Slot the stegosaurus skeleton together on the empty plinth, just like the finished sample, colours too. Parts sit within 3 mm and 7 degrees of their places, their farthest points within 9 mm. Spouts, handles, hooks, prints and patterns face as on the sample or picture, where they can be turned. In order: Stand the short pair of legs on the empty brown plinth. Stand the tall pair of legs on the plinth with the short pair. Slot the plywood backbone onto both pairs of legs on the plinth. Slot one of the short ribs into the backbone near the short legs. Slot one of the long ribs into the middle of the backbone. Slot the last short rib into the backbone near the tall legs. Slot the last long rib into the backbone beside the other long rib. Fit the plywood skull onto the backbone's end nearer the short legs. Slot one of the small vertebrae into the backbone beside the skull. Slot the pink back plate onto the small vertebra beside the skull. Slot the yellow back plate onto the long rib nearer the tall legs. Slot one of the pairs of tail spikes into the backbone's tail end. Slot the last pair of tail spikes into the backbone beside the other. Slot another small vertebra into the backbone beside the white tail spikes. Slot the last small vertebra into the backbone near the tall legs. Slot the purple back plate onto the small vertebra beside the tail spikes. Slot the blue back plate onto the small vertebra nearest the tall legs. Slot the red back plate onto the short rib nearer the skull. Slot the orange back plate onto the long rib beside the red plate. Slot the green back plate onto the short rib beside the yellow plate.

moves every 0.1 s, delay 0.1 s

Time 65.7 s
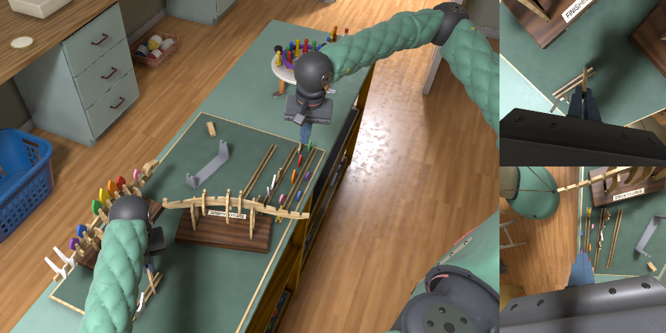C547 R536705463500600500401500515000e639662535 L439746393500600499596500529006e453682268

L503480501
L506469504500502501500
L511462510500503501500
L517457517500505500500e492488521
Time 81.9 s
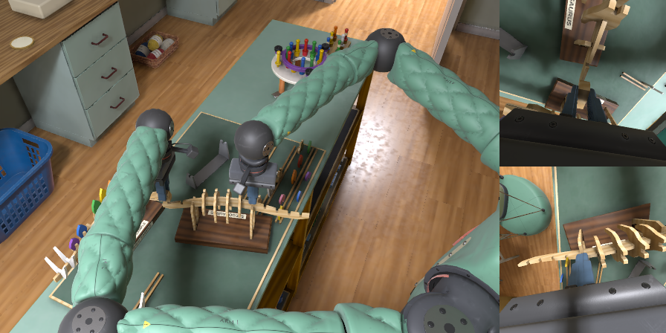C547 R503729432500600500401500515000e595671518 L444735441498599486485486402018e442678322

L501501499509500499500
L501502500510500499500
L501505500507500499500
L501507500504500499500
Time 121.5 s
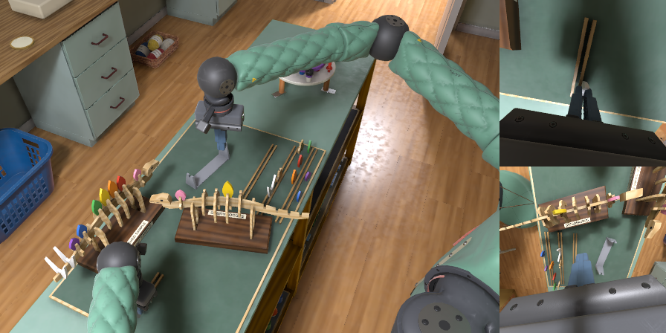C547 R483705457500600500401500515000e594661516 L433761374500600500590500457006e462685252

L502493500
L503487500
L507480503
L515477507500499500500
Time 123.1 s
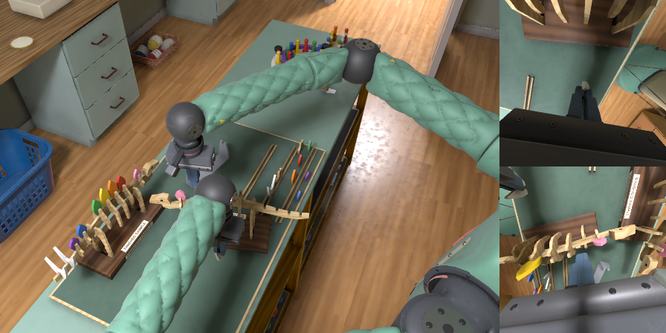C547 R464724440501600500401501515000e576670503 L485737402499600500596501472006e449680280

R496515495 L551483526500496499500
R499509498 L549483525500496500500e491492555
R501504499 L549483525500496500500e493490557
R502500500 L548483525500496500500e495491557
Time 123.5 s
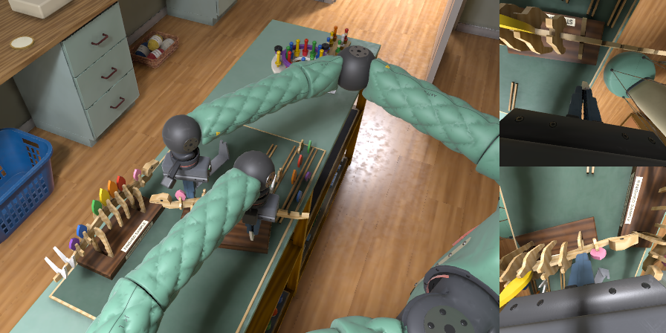C547 R462731438500600500401500515000e573674501 L505731412499600500597501477006e444676301

L549483525500496499500e498491559
L547485523500497499500e500493555
L543487521500497500500e502493552
L535492518500497500500e503495542
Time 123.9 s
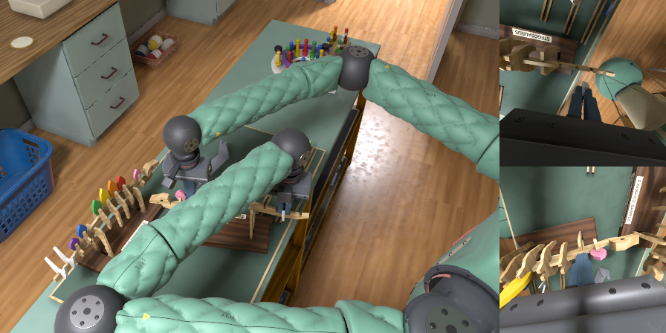C547 R463731438500600500401500515000e573674501 L524725423500600500598500482006e443671326

L527499513
L518507508
L509510504500499500500
L504508501
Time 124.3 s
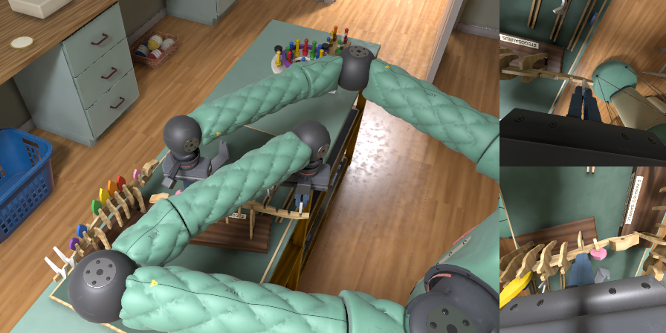C547 R463731438500600500401500515000e573674500 L534726428500600499599500485006e444669341

hold
hold
hold
hold
R502502499499499500500 L501501500
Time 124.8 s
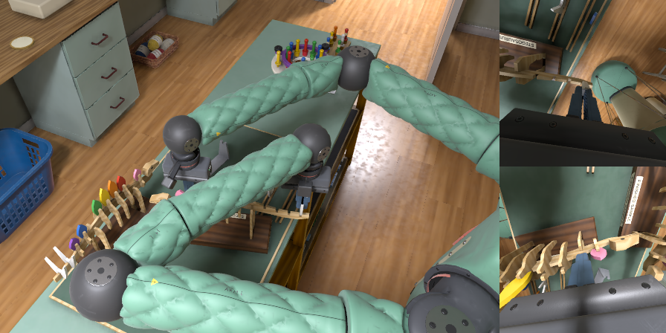C547 R463731438500600500401500515000e573674501 L534727428500600499599500486006e444671342

R501505499 L502503501
R501506499 L502505501
R501504500 L502507500
R502503500 L501507499
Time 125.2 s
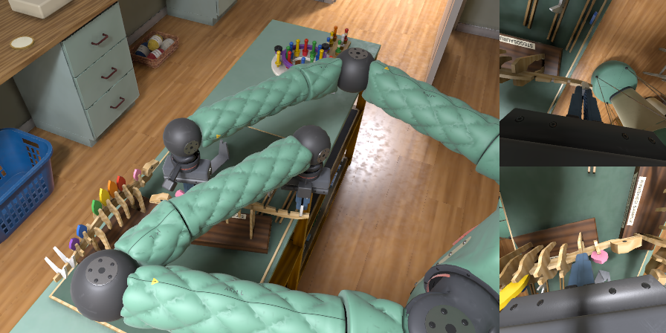C547 R463733438500600500401500514000e573675501 L534729428500600499599500486006e444672343

R502502500 L501507499
L501508500
L502509500
L502508500
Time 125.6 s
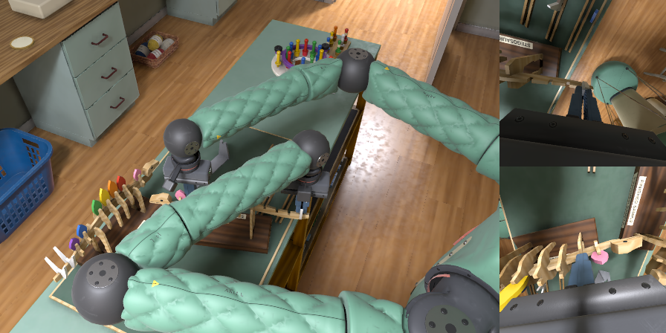C547 R463733438500600500401500514000e573676501 L534732428500600500599500486006e444674342

L502508500
L502507500
L502506500
hold
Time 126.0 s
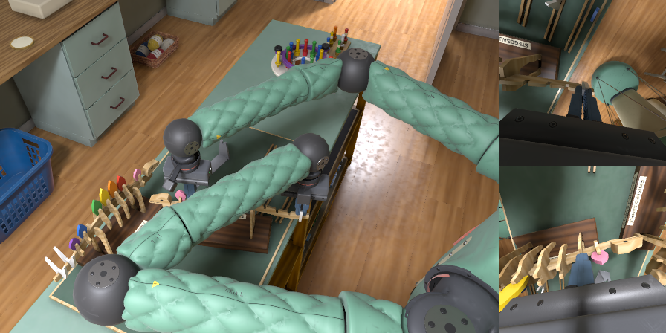C547 R463733438500600500401500514000e573676501 L534735428500600500599500486006e444675343

L501504500
L501504500500500500500
hold
L501504500
L501502500
L501501500500500500514
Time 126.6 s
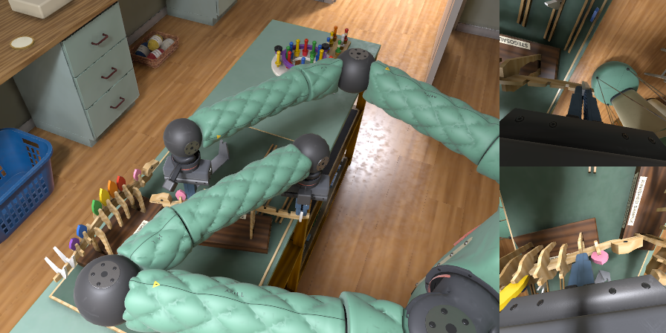C547 R463733438500600500401500514000e573676501 L534735428500600500599500486006e444676343

hold
hold
hold
R501501500 L503499500
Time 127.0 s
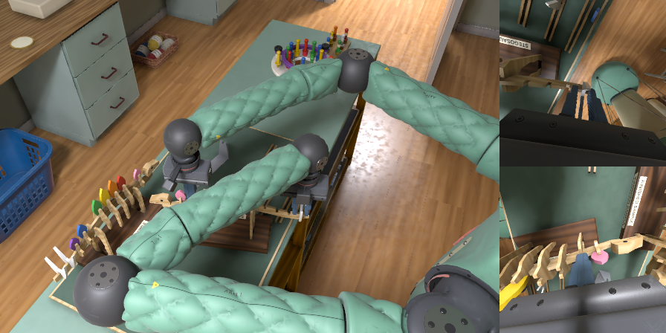C547 R463733438500600499401501514000e573676501 L534735428500600500599500486019e444676342

R501496500 L503495500
R502489500 L502489499
R502476500 L498478496
R503467500 L494470492500500500480e498486482
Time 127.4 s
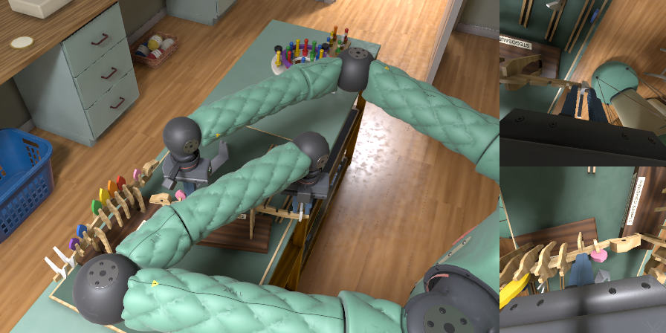C547 R463729438500600500401500514000e573673501 L533731428500600500599500486020e444674342

R508467502500501500500 L487467486e498486472
R514474506500502500520 L480470481e497490461
R523486513500503500500 L473473475e497494449
R531496518500505500500 L467475471e499499442
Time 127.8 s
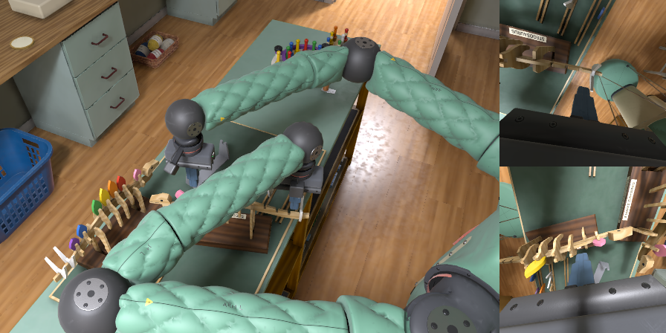C547 R468719441500600500401500517000e577668504 L525719420500600500599500486000e443667327

R540506522500506500500 L464478468e501502436
R545513524500507500500 L463481466e504503434
R548518526500507500500 L463483465
R549520527500507500500e540512527 L464484466
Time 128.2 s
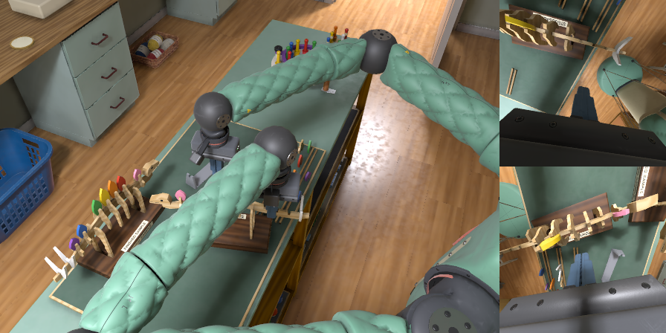C547 R482723449500600500403500525012e588669513 L511712408500600500599500486000e444667307

R547519526500507500500 L468486470
R548520526500507500500 L472487474
R547523526500507499500 L477490479
R543526524500507499500 L483492484
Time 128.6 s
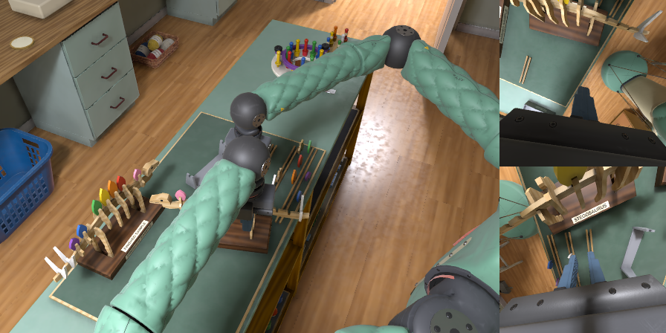C547 R502732460499600500406499534020e608673525 L498706395500600500599500486000e448669284

R535528519500506500500 L488494489
R528529515500504500500 L493495493
R519527510500502500500 L498497497
R511524506500502500500
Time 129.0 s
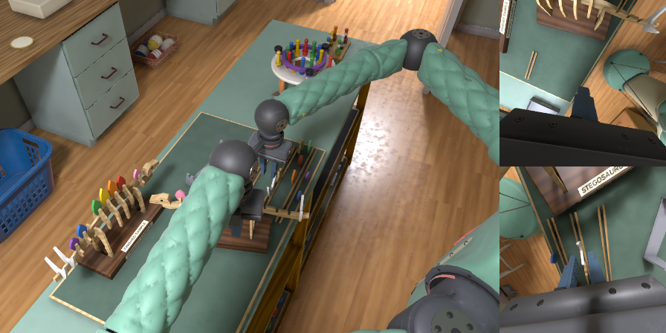C547 R515744468500600500409500541020e623680532 L493705391500600500599500486000e451671275

R506517503 L501499499
R503511501e497505499
R502504500 Le499499501
hold
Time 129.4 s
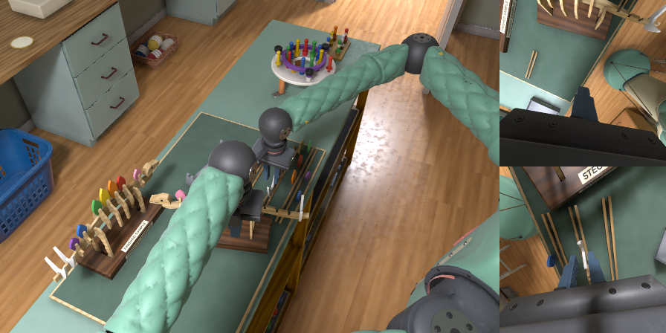C547 R517751469500600500410500543020e626684533 L493705391500600500599500486000e451671275

hold
hold
R501502500
R501506500
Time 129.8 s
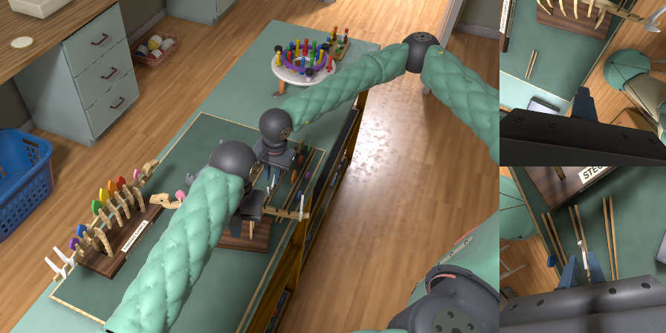C547 R517751469500600500409499543020e626683533 L493705391500600500599500486000e451670275

R501512499499500499500
R501516500
R501517500
R501515500
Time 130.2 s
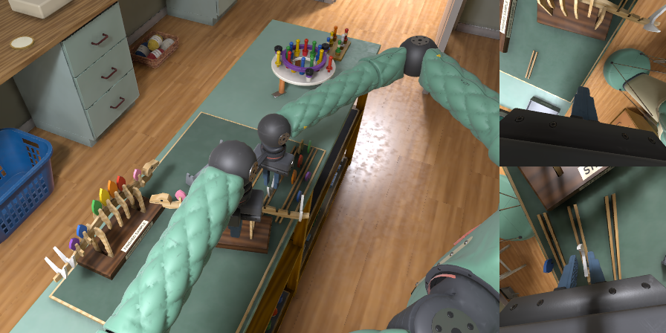C547 R517757469501600500409501542020e625686533 L493705391500600500599500486000e451670275

R501510500
R501505500
R501501500
hold
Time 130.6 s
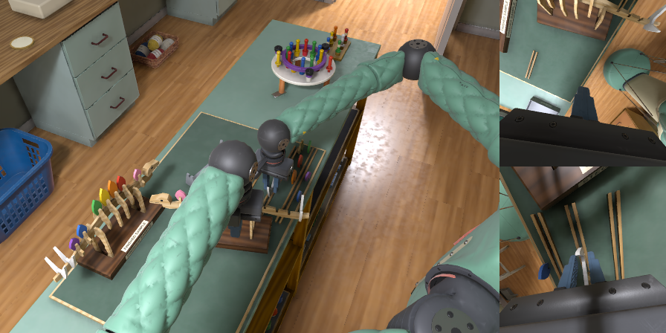C547 R517761469501600500409501543020e625689532 L493705391500600500599500486000e451670275

R502499500500499500480
hold
hold
hold
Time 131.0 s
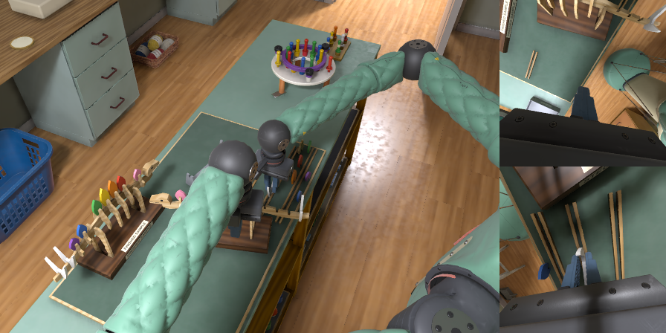C547 R517761469501600500409501542006e625689532 L493705391500600500599500486000e451670275

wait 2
R501497499 L501499501
R501493499 L499500505
R501488499 L495502511
R502479495 L488506521
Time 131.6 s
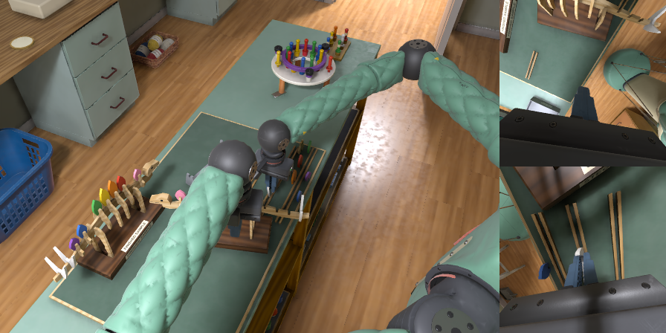C547 R517760469501600500409501542006e625688532 L492705392500600500599500486000e450670277

R504471488500498500500 L482509530
R506465477500495500500 L476513539e490502534
R509464468500493500500 L473514544
R510463462500492501500 L472514546
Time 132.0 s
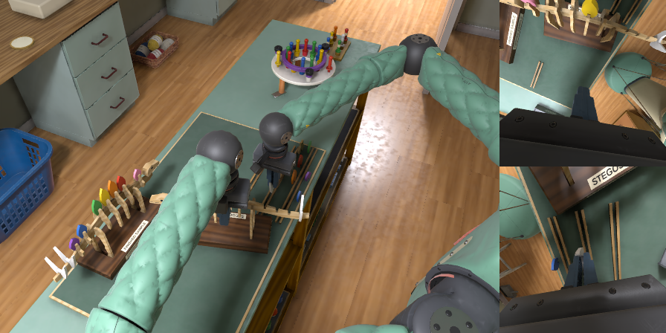C547 R518750464501600500408501539006e624683532 L485709404500600499599500486000e448671285

R511462459500492500500 L471515547
R511464460500492500500 L471516546e492505540
R510465461500492500500 L472516545e494504541
R510466461500492500500 L476518541e495506538
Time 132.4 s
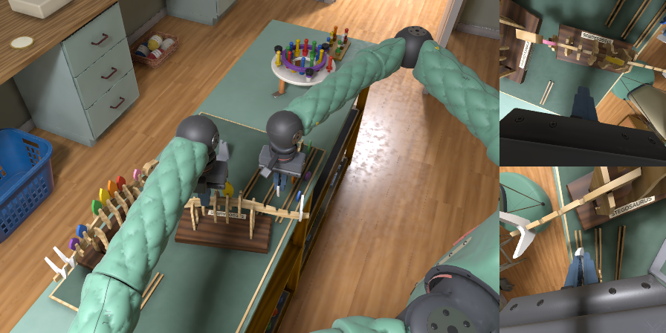C547 R523733446500600500404500527006e616673529 L471717425501600499599499486000e443672305

R509471465499493500500 L481521532
R508478470499494500500 L487521522
R508489475500495500500 L493522513
R506501482500496500500 L498517506
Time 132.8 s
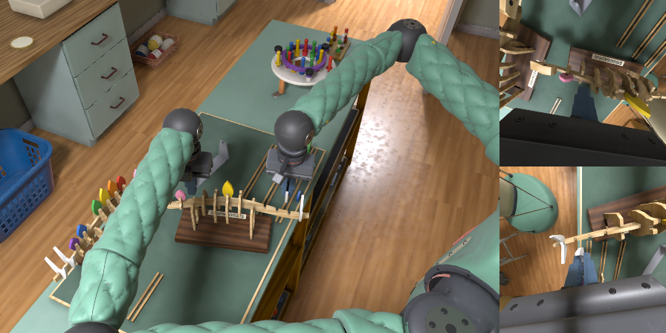C547 R525724434500600500402500518006e611669526 L463725436500600499599499486000e443675313

R503508489 L500510502
R502511496 L501504500
R502509499
R502504500
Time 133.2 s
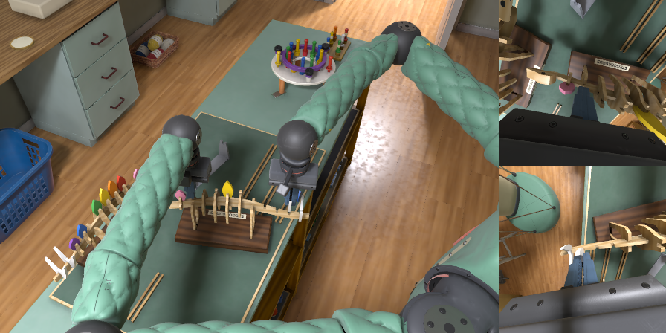C547 R526726429500600500401500514006e607670525 L462731438500600499599500486000e442677314

hold
hold
hold
hold
R501500500 L502502501501500500500
